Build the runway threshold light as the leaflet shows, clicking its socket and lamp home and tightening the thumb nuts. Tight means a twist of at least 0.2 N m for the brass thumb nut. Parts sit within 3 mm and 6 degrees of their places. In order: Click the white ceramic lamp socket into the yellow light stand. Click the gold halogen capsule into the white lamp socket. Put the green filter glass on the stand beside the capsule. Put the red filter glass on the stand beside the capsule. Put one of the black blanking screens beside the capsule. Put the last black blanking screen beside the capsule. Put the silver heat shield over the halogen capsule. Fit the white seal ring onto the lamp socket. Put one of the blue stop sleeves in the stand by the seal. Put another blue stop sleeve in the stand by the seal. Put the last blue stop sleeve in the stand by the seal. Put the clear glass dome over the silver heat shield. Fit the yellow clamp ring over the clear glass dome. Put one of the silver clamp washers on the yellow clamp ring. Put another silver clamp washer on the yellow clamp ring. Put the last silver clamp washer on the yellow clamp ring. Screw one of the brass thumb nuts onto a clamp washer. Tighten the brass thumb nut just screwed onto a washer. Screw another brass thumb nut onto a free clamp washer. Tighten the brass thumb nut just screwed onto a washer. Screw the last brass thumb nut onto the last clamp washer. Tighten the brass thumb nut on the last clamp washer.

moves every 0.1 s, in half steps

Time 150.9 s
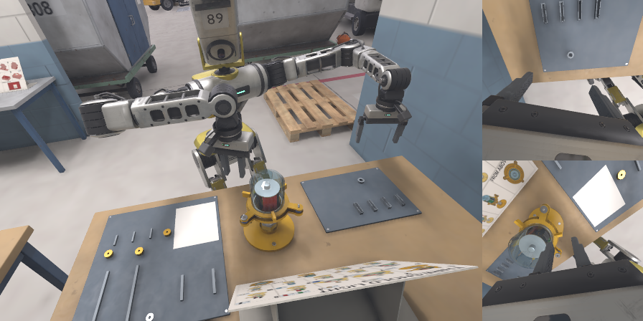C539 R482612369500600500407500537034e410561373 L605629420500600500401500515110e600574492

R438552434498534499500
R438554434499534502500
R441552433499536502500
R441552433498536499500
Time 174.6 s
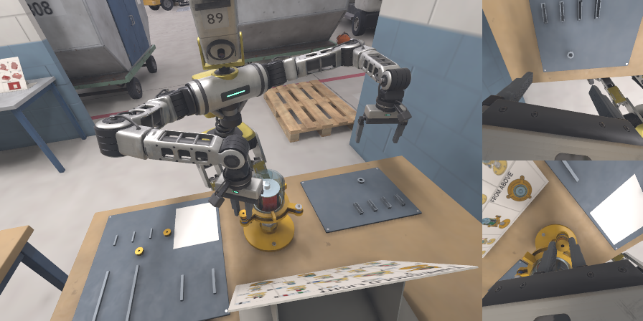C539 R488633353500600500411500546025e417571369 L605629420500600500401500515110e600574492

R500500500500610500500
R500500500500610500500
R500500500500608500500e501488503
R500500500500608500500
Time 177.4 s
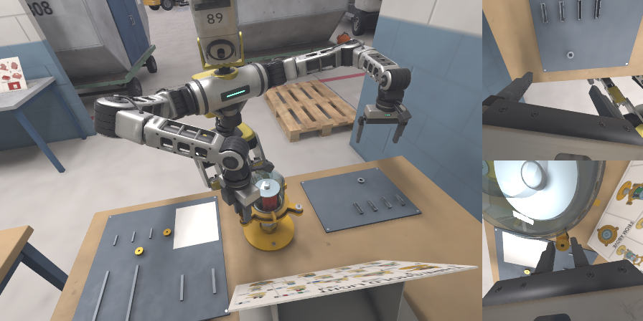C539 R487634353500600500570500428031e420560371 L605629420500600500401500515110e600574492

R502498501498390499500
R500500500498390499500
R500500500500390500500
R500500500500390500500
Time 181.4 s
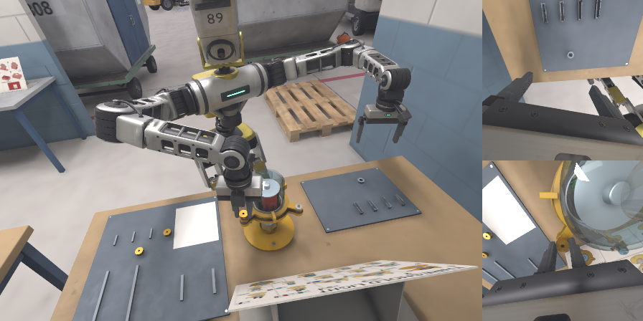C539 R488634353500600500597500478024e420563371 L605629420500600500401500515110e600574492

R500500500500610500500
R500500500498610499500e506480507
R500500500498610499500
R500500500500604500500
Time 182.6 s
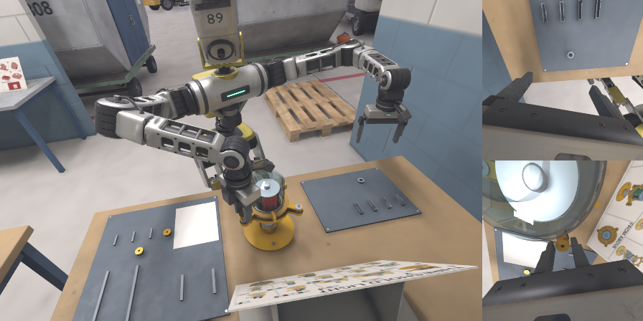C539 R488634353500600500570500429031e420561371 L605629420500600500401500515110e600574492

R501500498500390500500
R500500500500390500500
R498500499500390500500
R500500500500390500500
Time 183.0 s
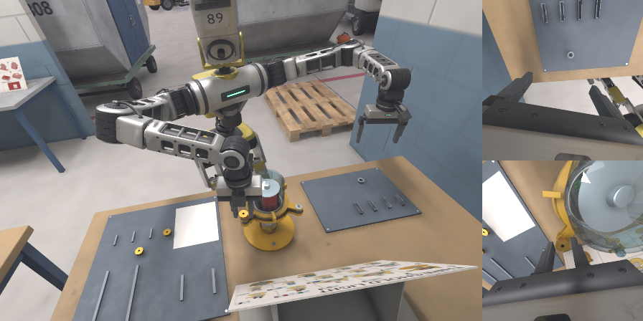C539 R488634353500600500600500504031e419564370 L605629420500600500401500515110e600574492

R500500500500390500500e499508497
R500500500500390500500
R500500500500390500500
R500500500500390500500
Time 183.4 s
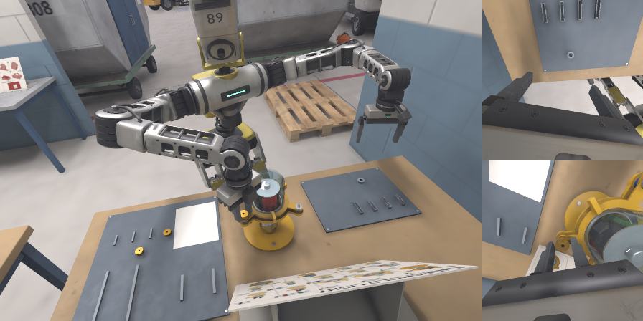C539 R488634353500600500564500577031e419567370 L605629420500600500401500515110e600574492

R500500500500390500500
R500500500500388500500e498506499
R500500500500388500500
R500500500500390500500
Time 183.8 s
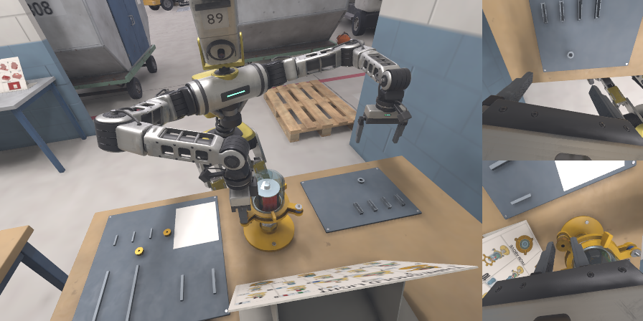C539 R488634353500600500485500599031e418569369 L605629420500600500401500515110e600574492

R500500500500390500500
R500500500500390500500e501506498
R500500500502390501500
R500500500502390501500
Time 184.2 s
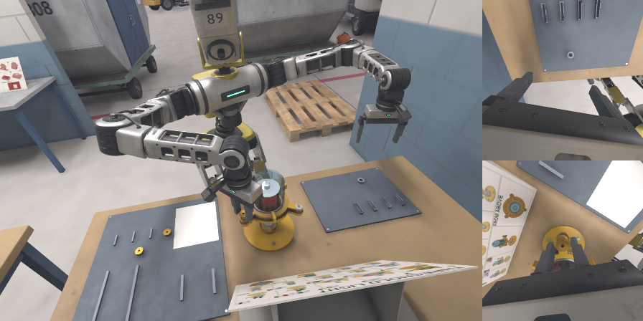C539 R488634353500600500417500556031e418571369 L605629420500600500401500515110e600574492

R500500500500390500500
R500498500498390499500e498504499
R500500500500390500500
R500500500500404500469
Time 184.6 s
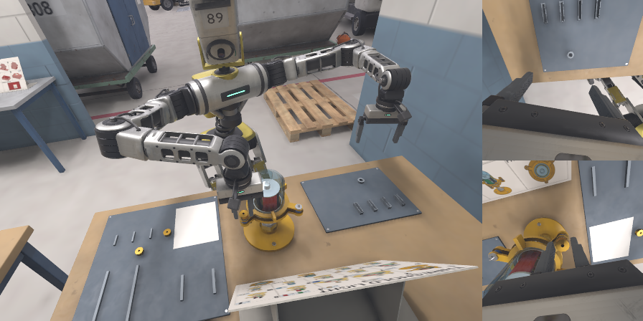C539 R488634353500600500403500476031e417573368 L605629420500600500401500515110e600574492

R500500500500482500500
R500500500500566500500e504490502
R500500500500604500500
R500500500500610500500
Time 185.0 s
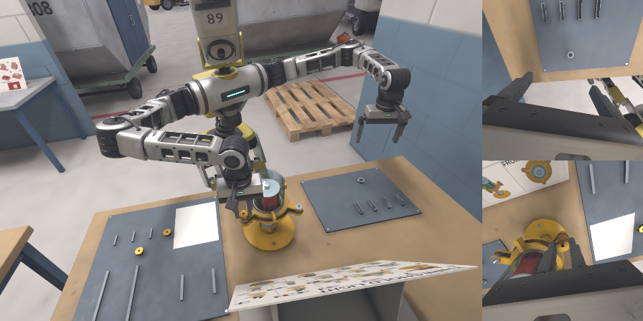C539 R488634353500600500400500502025e417572368 L605629420500600500401500515110e600574492

R500500500500610500500
R500500500500610500500e501488503
R500500500500610500500
R500500500500610500500
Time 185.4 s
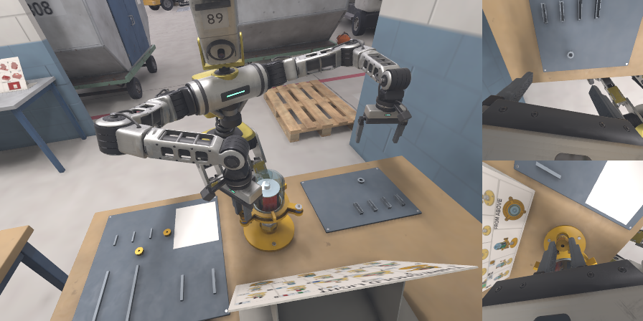C539 R488634353500600500434500575025e418570369 L605629420500600500401500515110e600574492

R500500500500610500500
R500500500500610500500e501488503
R500500500500612500500
R500500500500612500500
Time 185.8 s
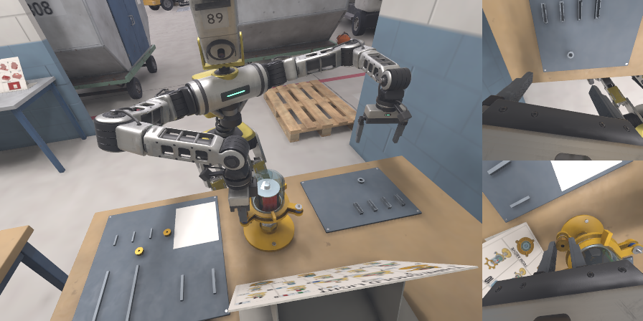C539 R488634353500600500512500599025e418568369 L605629420500600500401500515110e600574492

R500500500500610500500
R500500500500610500500e505484504
R500500500500610500500
R501500498500610500500
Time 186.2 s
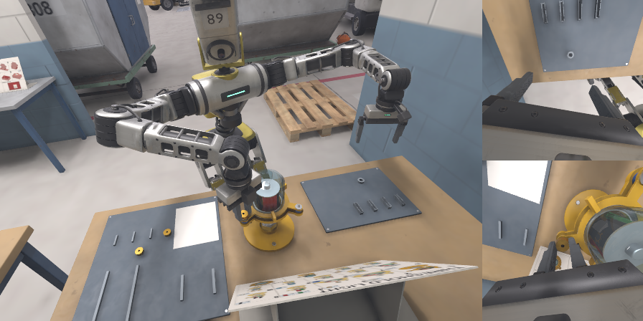C539 R488634353500600500582500558025e419566370 L605629420500600500401500515110e600574492

R501500498500610500500
R501500498500610500500
R500500500500612500500e505482504
R500500500500612500500
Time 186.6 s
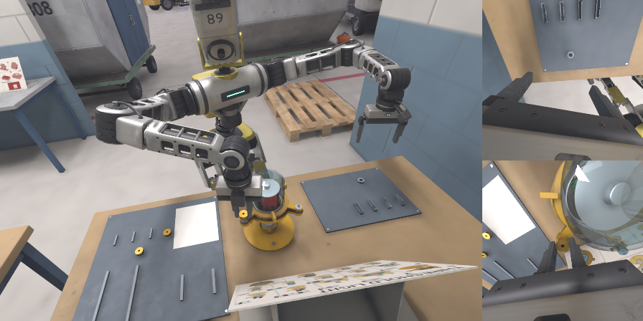C539 R488634353500600500598500478024e419563371 L605629420500600500401500515110e600574492

R500500500500610500500
R500500500500610500500
R500500500500610500500e506482507
R500500500500602500500
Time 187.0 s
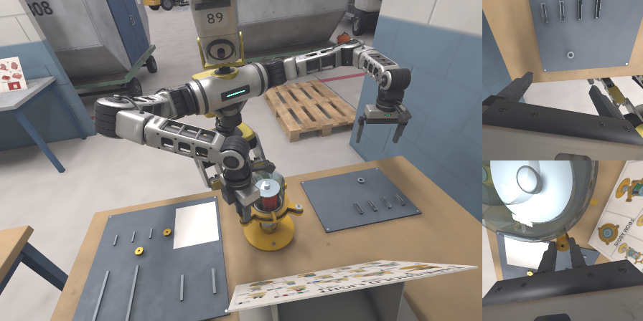C539 R488634353500600500549500413024e421560372 L605629420500600500401500515110e600574492

R500500500500564500500
R498500499500522500500
hold
hold
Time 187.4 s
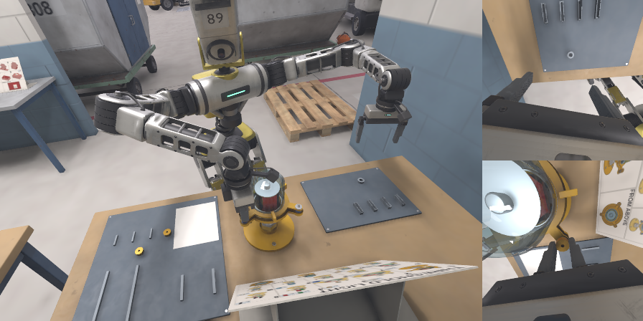C539 R488634353500600500523500403024e421559372 L605629420500600500401500515110e600574492

R500500500499454502510
R500500500499408502507
R500500500500392500500
R500502500500390500500e493512497
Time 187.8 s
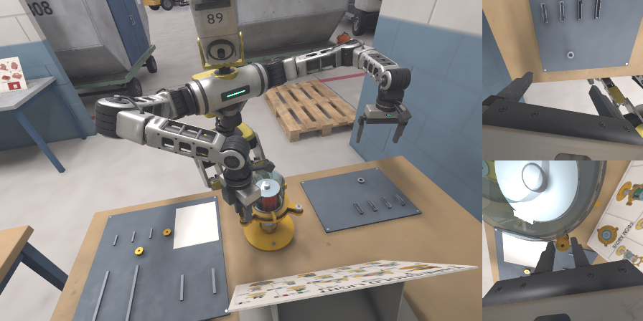C539 R488634353500600500570500428031e420561371 L605629420500600500401500515110e600574492

R500500500500388500500
R500500500500388500500
R500500500500390500500
R500500500500390500500
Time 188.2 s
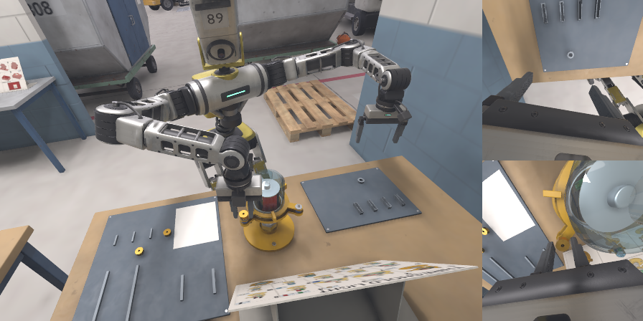C539 R488634353500600500600500505031e419564370 L605629420500600500401500515110e600574492

R500500500500390500500e499508497
R500500500500390500500
R500500500500390500500
R500502500500390500500
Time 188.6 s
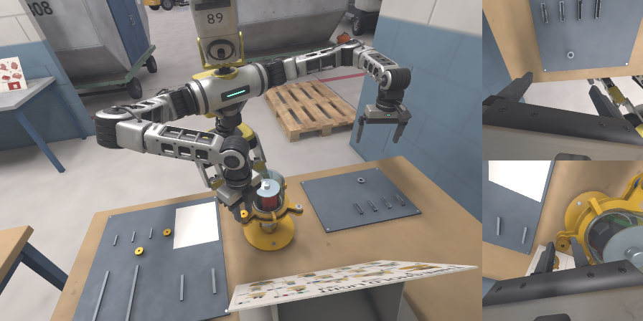C539 R488634353500600500564500577031e418567369 L605629420500600500401500515110e600574492

R500500500500390500500e499508497
R500500500500390500500
R500500500500390500500
R500500500502390501500
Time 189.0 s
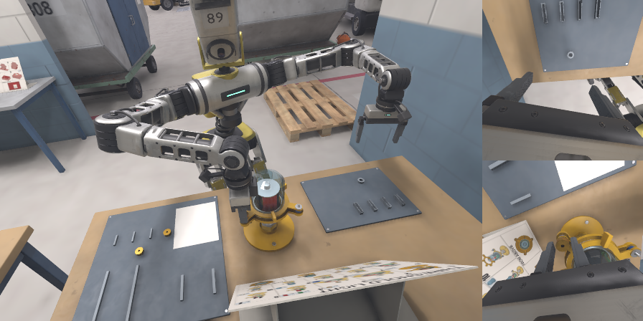C539 R488634353500600500486500599031e418569369 L605629420500600500401500515110e600574492

R500500500500388500500e503504499
R500500500500388500500
R500500500500390500500
R500500500500390500500
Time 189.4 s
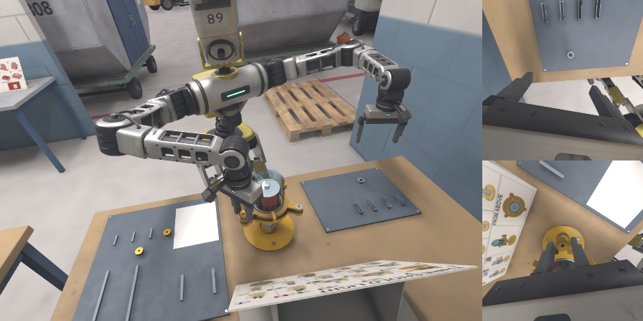C539 R488634353500600500417500555031e418571369 L605629420500600500401500515110e600574492

R500500500500390500500
R500500500500390500500e498506499
R500500500500390500500
R500500500500404500469
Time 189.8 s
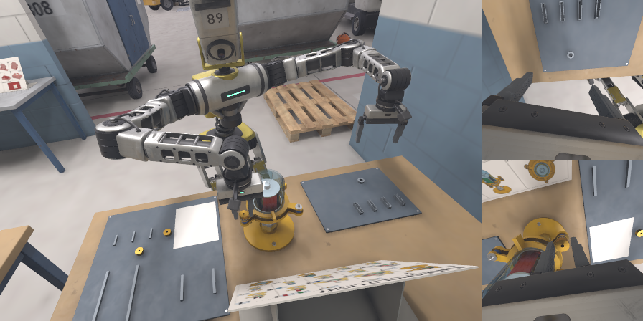C539 R488634353500600500403500475031e417573368 L605629420500600500401500515110e600574492

R500500500500482500500
R500500500500566500500e504488502
R500500500500604500500
R500500500500610500500
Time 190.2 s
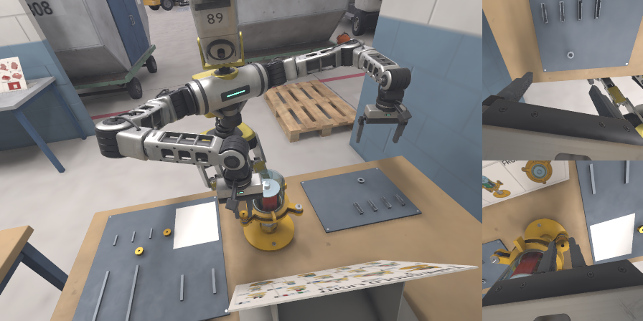C539 R488634353500600500400500501024e417572368 L605629420500600500401500515110e600574492

R500500500500610500500
R500500500500610500500
R500500500500612500500e501488503
R500500500500612500500
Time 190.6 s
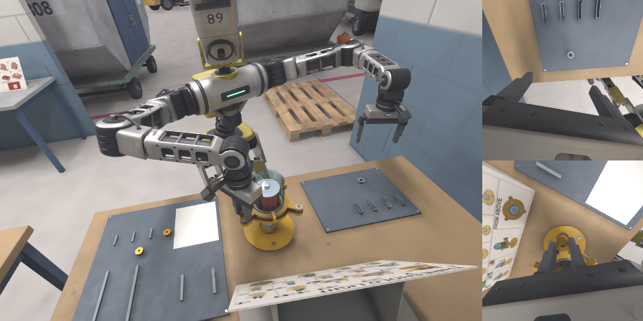C539 R488634353500600500434500575024e418571369 L605629420500600500401500515110e600574492

R500500500500610500500
R500500500500610500500
R500500500500610500500e503486503
R500502500500610500500
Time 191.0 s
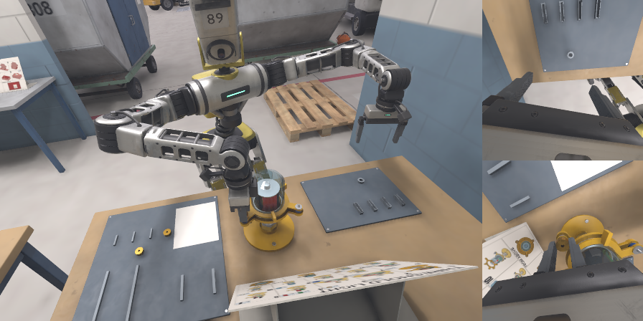C539 R488634353500600500511500599024e418568369 L605629420500600500401500515110e600574492

R500502500500610500500
R500502500500612500500
R500502500500612500500e503486503
R500502500500610500500
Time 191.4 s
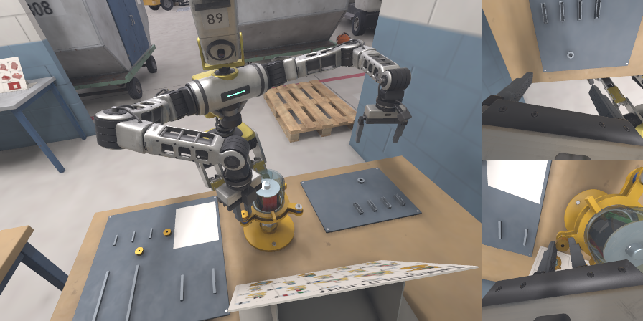C539 R488634353500600500582500558024e419566370 L605629420500600500401500515110e600574492

R500502500500610500500
R500502500500610500500
R500502500500610500500e505484504
R500502500500610500500
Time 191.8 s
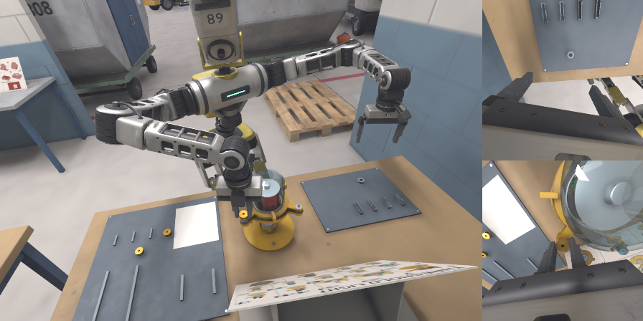C539 R488634353500600500598500478024e419563370 L605629420500600500401500515110e600574492

R500502500500610500500
R500502500500610500500
R500502500500612500500
R500502500500604500500e508482506
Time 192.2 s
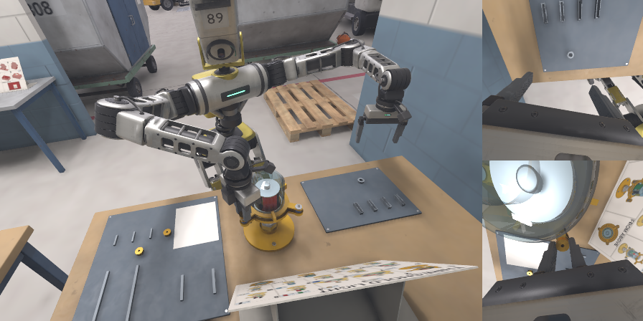C539 R488634353500600500549500413024e420561371 L605629420500600500401500515110e600574492

R500502500500564500500
R500502500500522500500
hold
hold
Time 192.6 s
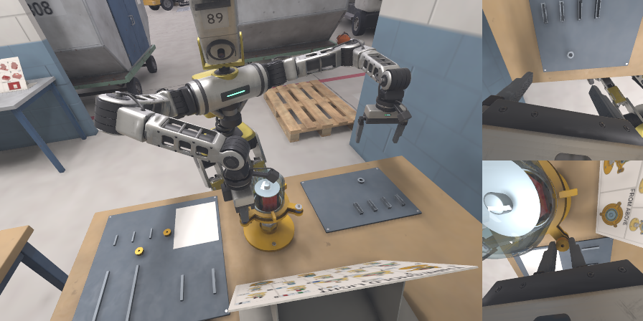C539 R488634353500600500522500403024e421559372 L605629420500600500401500515110e600574492

R500502500500456500510
R500502500500412500507
R500500500500398500500
R500498500500398500500
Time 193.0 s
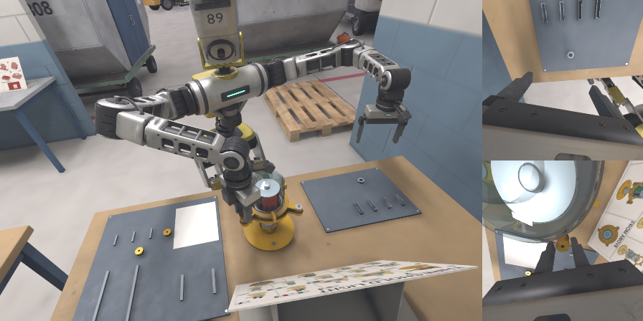C539 R488634353500600500568500426031e420561371 L605629420500600500401500515110e600574492

R501498498500396500500
R499500497500396500500e496508498
R498500499500398500500
R499500502500398500500
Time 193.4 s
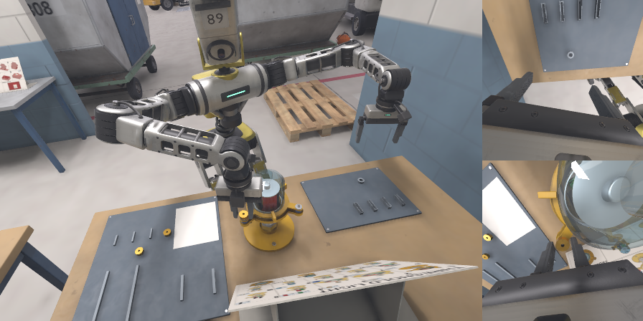C539 R488634353500600500600500495031e419564370 L605629420500600500401500515110e600574492

R500500500500396500500
R500500500500396500500
R500500500500398500500e496506498
R500500500500398500500
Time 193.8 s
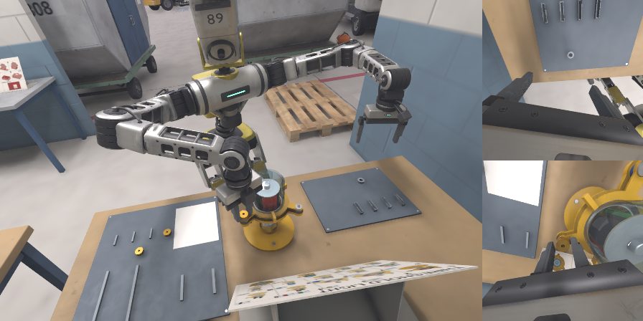C539 R488634353500600500574500567031e418567370 L605629420500600500401500515110e600574492

R502500501500396500500
R500500500500410500469
R500500500500486500500
R500500500500566500500e501490503
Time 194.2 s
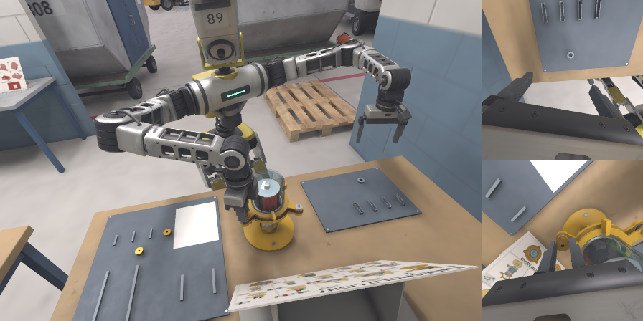C539 R488634353500600500533500595024e418568369 L605629420500600500401500515110e600574492

R500500500500602500500
R500500500500600500500
R500500500500564500500
hold
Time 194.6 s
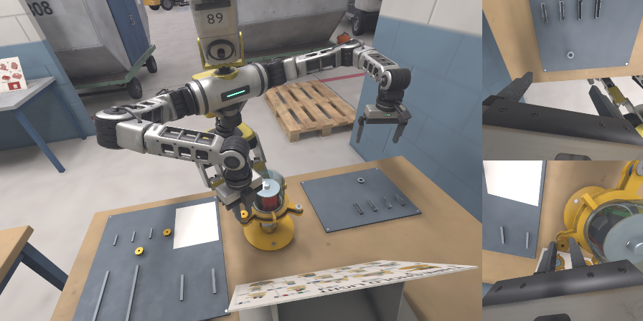C539 R488634353500600500582500557024e419567370 L605629420500600500401500515110e600574492

hold
hold
R500500500500504500510
R500500500500504500507
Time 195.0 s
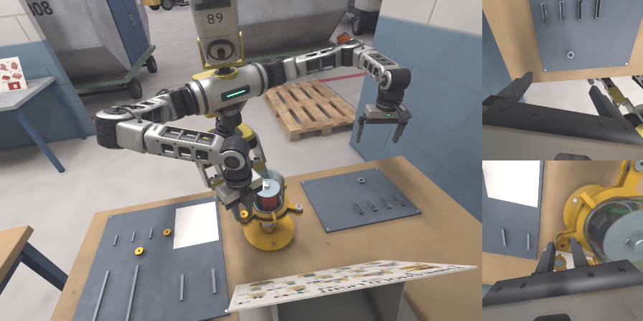C539 R488634353500600500584500555034e419567370 L605629420500600500401500515110e600574492

hold
hold
R500490500
R500474500
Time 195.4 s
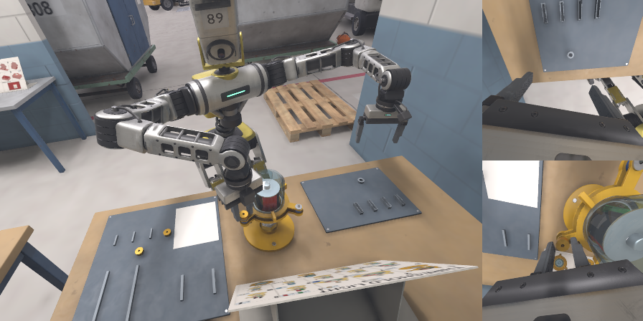C539 R488633353500600500584500554031e419566370 L605629420500600500401500515110e600574492

R483468499500494500500
R455476497500482500500e455490512
R431492497500472500500
R418506497500468500500
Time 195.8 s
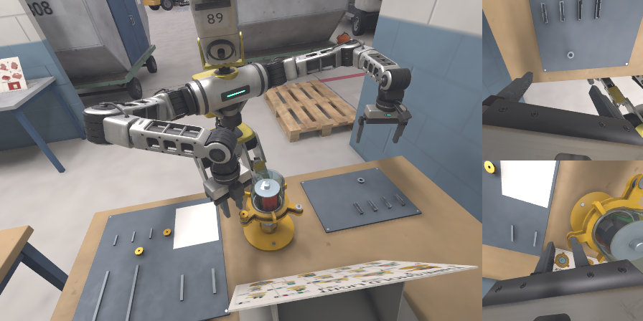C539 R479628353500600500577500564031e410565372 L605629420500600500401500515110e600574492

R411520496500468500508
R411532496500466500500
R410540498500466500500
R410540498500466500500
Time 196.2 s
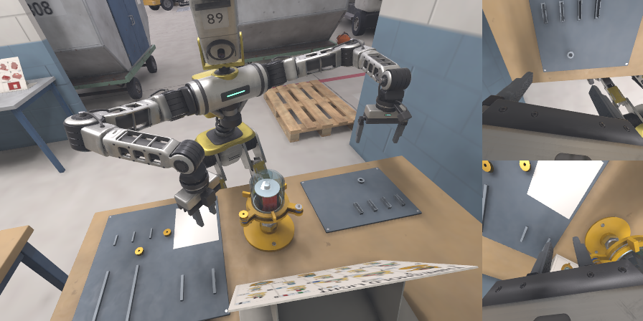C539 R459635352501600500558500581039e392572378 L605629420500600500401500515110e600574492

R413540497502466501500
R413540497501466503500
R411540496499466502500
R411540496500466500500
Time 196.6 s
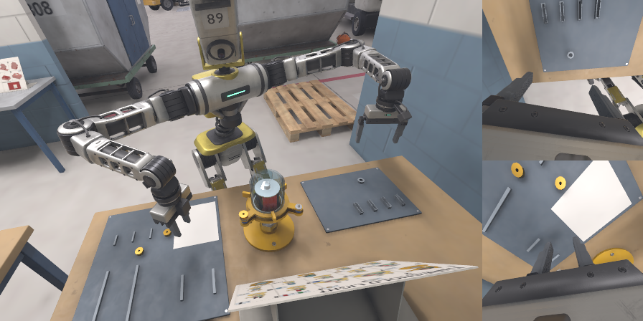C539 R440644352500600500535500594039e377581387 L605629420500600500401500515110e600574492

R411540496500466500500
R413540497500466500500
R413540497500466500500
R411540496499466502500
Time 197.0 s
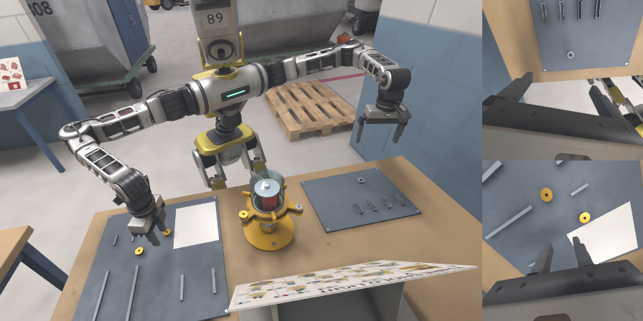C539 R420652351501600500510500599039e367588400 L605629420500600500401500515110e600574492

R416538496499468502500
R425534496500470500500e481524542
R437528497500476500500
R457518498500484500500
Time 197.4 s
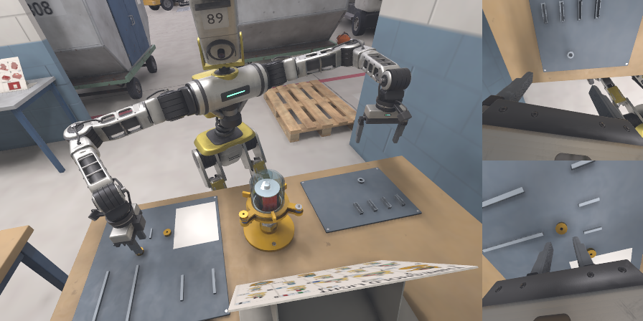C539 R404660350501600500488500599039e362593409 L605629420500600500401500515110e600574492

R474512499499490502500
R489504499
hold
hold
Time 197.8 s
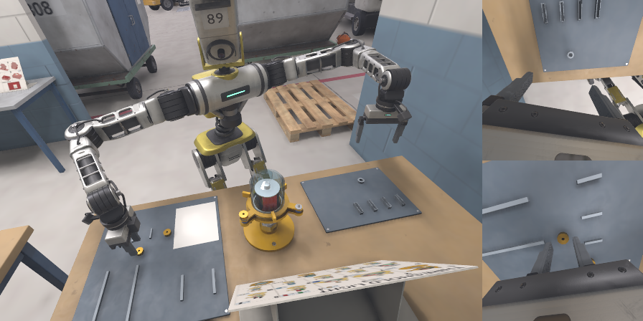C539 R400661350500600499484501599039e362594410 L605629420500600500401500515110e600574492

hold
R502514501502508501500
R502528501502516501500
R499534502500514500500
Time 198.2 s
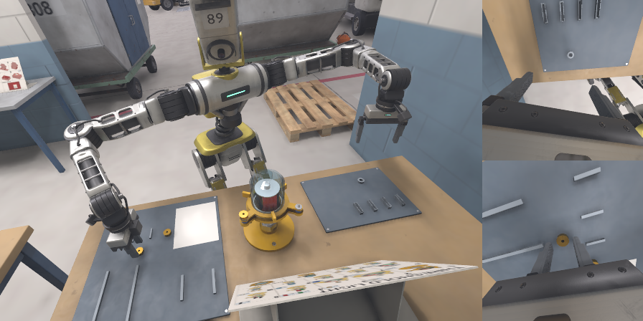C539 R400665350500600500491500600039e362593409 L605629420500600500401500515110e600574492

R500530500
R500518500
R500506500
hold
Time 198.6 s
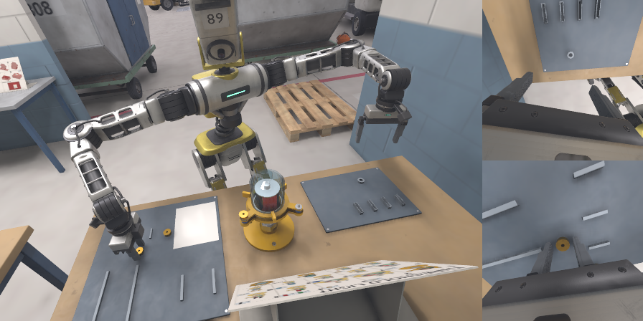C539 R400669350500600500492500600039e363592408 L605629420500600500401500515110e600574492

R500500500500500500461
hold
hold
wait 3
R500488500
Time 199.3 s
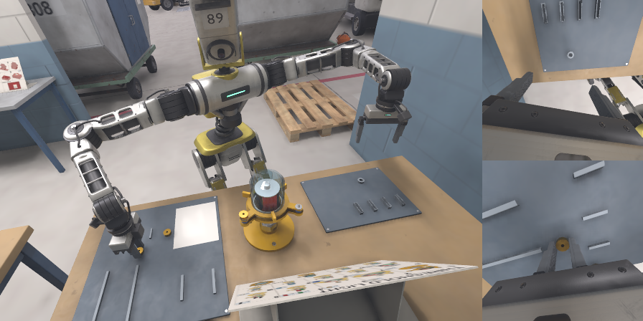C539 R400669350500600500492500600025e363592408 L605629420500600500401500515110e600574492

R504474502500498500500
R522462501500490500500
R542454504502480501500
R558450503502470501500
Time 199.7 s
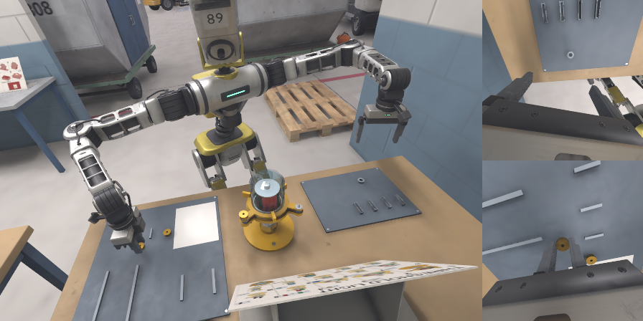C539 R405661351500600500485500599025e363592408 L605629420500600500401500515110e600574492

R566454504500466500500
R570458506501464498500
R570458506501464498500
R571456504500466500500
